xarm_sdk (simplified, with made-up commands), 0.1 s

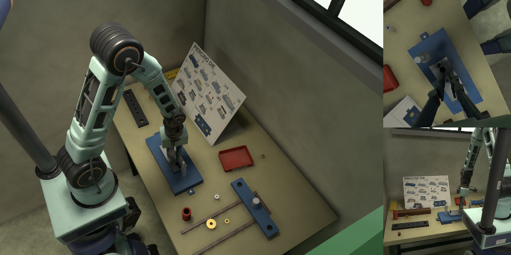R 343 61 80, 1 5 -100, -96 27 0, 16. Base. Camera 91 -506 1099, 30 52 -80, 88 -48 2
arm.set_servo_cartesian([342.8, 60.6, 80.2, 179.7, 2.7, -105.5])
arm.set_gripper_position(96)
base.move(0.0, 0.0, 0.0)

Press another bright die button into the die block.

arm.set_servo_cartesian([342.8, 60.6, 74.2, 179.7, 2.7, -105.5])
arm.set_gripper_position(0)
